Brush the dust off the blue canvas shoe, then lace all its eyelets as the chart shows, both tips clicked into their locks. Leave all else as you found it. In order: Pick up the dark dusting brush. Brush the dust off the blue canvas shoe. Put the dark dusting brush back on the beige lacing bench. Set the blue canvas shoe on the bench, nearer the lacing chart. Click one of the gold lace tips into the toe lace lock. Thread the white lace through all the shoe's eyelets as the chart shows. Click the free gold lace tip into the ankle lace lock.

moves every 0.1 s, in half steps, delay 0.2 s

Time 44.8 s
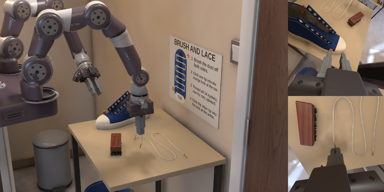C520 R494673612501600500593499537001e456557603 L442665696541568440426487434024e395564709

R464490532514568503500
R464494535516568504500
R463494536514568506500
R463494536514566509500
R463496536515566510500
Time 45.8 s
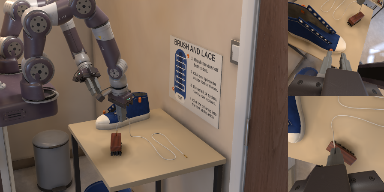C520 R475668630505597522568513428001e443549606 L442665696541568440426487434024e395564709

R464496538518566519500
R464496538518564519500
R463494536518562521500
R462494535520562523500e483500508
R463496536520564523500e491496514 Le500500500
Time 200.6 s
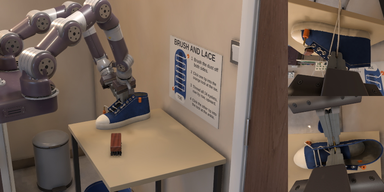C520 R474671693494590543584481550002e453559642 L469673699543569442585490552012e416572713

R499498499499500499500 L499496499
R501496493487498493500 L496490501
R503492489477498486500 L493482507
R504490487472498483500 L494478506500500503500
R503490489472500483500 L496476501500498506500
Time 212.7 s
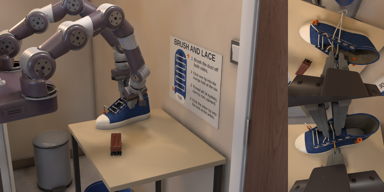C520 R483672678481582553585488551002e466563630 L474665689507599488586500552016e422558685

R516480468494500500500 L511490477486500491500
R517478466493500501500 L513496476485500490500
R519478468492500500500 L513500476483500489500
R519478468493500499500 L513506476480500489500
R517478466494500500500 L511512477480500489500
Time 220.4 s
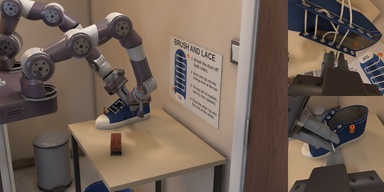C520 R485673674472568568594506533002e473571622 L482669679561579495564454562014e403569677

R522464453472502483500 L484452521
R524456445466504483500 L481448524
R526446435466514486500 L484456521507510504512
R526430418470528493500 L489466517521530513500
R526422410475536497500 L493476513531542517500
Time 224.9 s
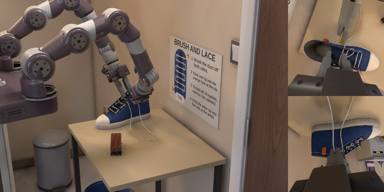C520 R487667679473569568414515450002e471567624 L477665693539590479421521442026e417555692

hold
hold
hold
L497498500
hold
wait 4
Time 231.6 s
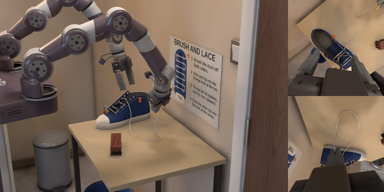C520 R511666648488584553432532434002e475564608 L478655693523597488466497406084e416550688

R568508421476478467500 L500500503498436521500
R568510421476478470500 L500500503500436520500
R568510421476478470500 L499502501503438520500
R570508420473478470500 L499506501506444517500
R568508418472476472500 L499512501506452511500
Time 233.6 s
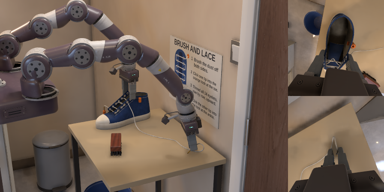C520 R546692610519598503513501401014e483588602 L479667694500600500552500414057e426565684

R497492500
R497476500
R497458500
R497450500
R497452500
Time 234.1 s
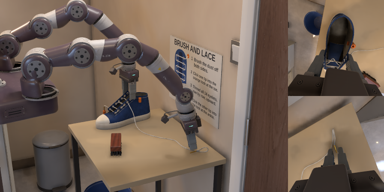C520 R546689611519598503513501401014e483587602 L479667694500600500552500414057e426565684

R497470500
hold
R497496500
hold
hold
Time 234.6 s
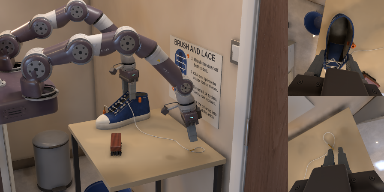C520 R546681611519598503513501401014e482580602 L479667694500600500552500414057e426565684

R497498500
hold
Re494514500 Le503504500
hold
Re489522500 Le503504500
Re484528498 Le503504500
Re487530498
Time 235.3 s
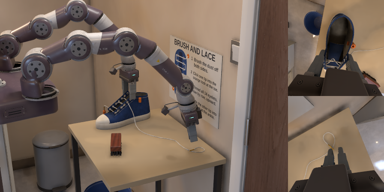C520 R546681610519598503513501401014e481581602 L479667694500600500552501414057e426565684

Re487530498 Le503504497
Re484538498
Re482538498 Le500502500
R477486517500496503500
R445466538499490504500e463470517
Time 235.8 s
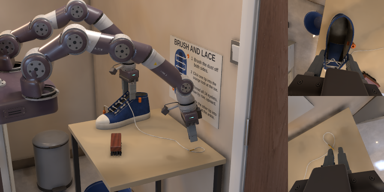C520 R546681610519598503513501401014e477587601 L479667694500600500552501414057e426565684

R425454555500486497500e447434524 Le503504500
R418456562504484484500
R415462562507482473500
R415464559510482465500
R413466560513480462500
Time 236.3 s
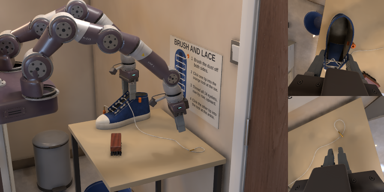C520 R533674621523597506522501402014e464577605 L479667694500600500552500414057e426565684

R413468563516478462500
R432476542510484468500
R457484525507490479500e462486501 Le500502500
R470488527509492489500e483488503
R473490529510492490500e480496500
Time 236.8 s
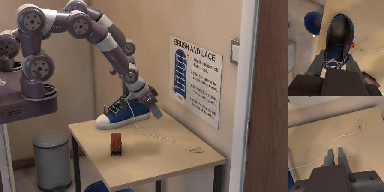C520 R512665635552583521538500408014e438566605 L479667694500600500552500414057e426565684

R473490524507492490500e483496500
R473490518506492489500e489492503
R474490517506492489500
R470488521507492487500
R452482536514484480500 L499498501500500500500
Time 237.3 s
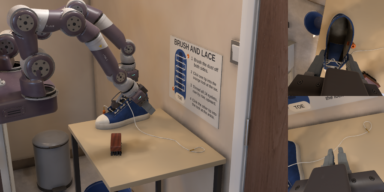C520 R505663641559575530545501411014e433564606 L479667694500600501552501414057e426565684

R440482548521474485500e504484510 Le501504501
R450494546524466510500e545478509 Le500504500
R466510539522458537500e582480503 Le500504500
R471518534525454548500
R471520531529452550500
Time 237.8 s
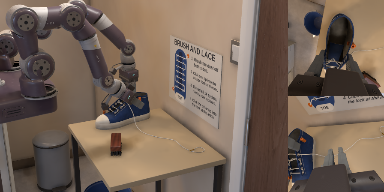C520 R494660651557565551560509421014e435560608 L479667694500600500552500414057e426566684

R471520531534450546500
R470518529538452544500
R470518529542454543500
R470518529546456541500
R473518529551460540500
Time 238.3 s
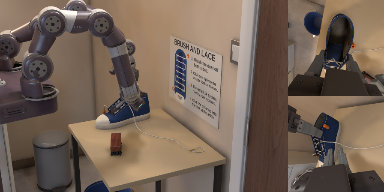C520 R487665660500558581574555461014e461567606 L479667694500600500551500414057e426565684

R474518531551464537500
R474518531538474527500
R476518535524486516500
R478514541513496507500 L497498500
R483512539
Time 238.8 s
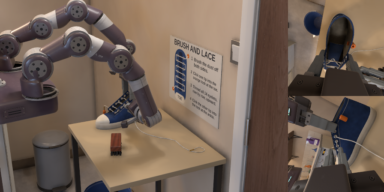C520 R480670668456515588554583513014e474600609 L479667694500600500551501414057e426565684

R490508524
hold
hold
hold
R497498503
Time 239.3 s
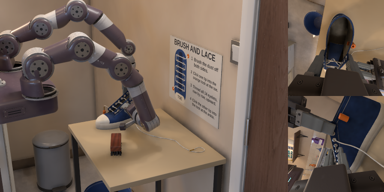C520 R476673676453508588551584519014e473607614 L479667694500600500551500414057e426565684

R494498506
R493500507
R493502507
R491500508
R491500508
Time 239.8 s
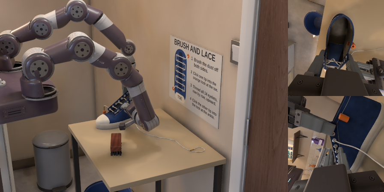C520 R476673677454508588551584519014e473607615 L479667694500600500551500414057e426565684

R491500508
R491500508
R491500508
R493500507
R497498500
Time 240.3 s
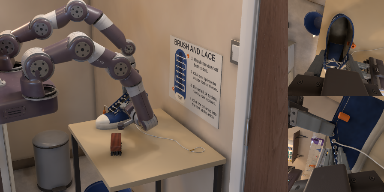C520 R474674679454508588551584519014e472607617 L479667694500600500551500414057e426565684

hold
hold
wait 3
R497498500500500500493
hold
R497498500500500500494
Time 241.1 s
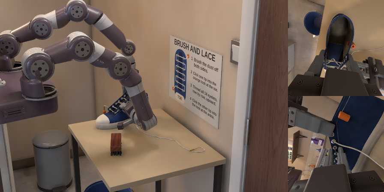C520 R474674680454508588551584519014e472607617 L479667694500600500551500414057e426565684

hold
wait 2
R497498500501500499508
R499496501499500499500
R500494500
R500494500499500499500
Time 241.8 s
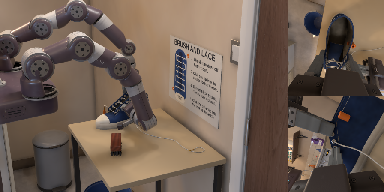C520 R474674680454508588552584519006e472608617 L479667694500600500551500414057e426565684

R501494501
hold
hold
hold
hold
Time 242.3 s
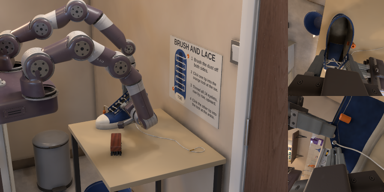C520 R475673680454510588552583518006e472606617 L479667694500600500551500414057e426565684

R496498501
hold
R496498504499500499500
hold
R494498503
R494498503
R496498504
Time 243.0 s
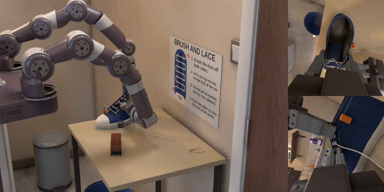C520 R474673681454510588553583518006e472606618 L479667694500600500551500414057e426565684

hold
hold
R496498501500500500494
hold
hold
R497498500
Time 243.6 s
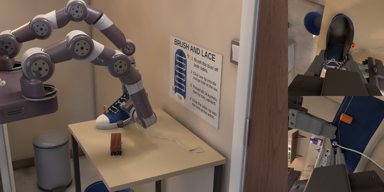C520 R474673681454510588552583518001e472606618 L479667694500600500551500414057e426565684

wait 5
R499498499
R499498496
R499498493
R500500492
R503500492
R503498492
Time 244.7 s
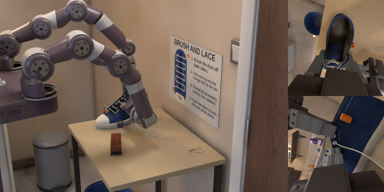C520 R474673680454510588552583518001e472605617 L479667694500600500551500414057e426565684

R500498492
R500498492
R501500493
R501500493
R500498492
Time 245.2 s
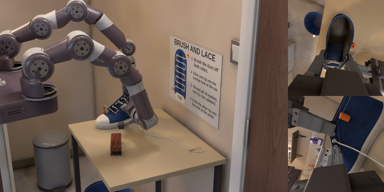C520 R475673678454510588552583518001e472606616 L479667694500600500551500414057e426565684

R500498492
hold
R499498499
hold
hold
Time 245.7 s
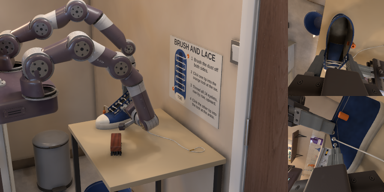C520 R476674676454510588552583518001e473606614 L479667694500600500551501414057e426565684

hold
R497498500500500500511
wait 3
R501498496
R506498486
R506494486504498484500
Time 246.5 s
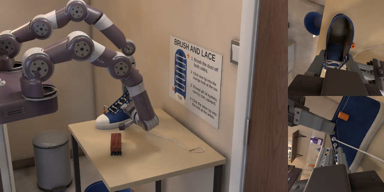C520 R476673676454510588552583518012e473606614 L479667694500600500551500414057e426565684

R501490496512496458500
R497488503517494441500
R494488506517492435500
R496488507516490434500
R496486507516488434500
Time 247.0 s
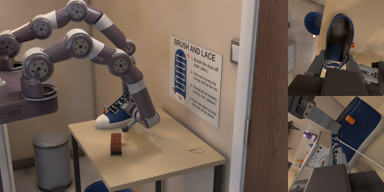C520 R477672674455515588572565525012e473602613 L479667694500600501551501414057e426565684

R494486506517484435500
R496486507517484435500
R496486507515482435500
R496486507515482435500
R494488506512484449500
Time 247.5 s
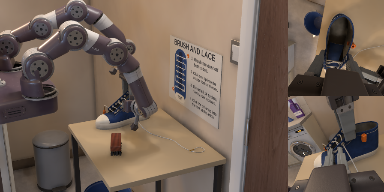C520 R477669676458528587591507541012e469592614 L479667694500600500551500414057e426565684

R497494503
R499498501501498496500
hold
hold
R490504507506500492503
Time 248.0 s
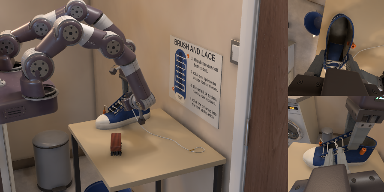C520 R476667677461536585583473550012e466587615 L479667694500600500551500414057e426565684

R487510515509500483500
R490512518506500489495
R494510514
R497506508
hold
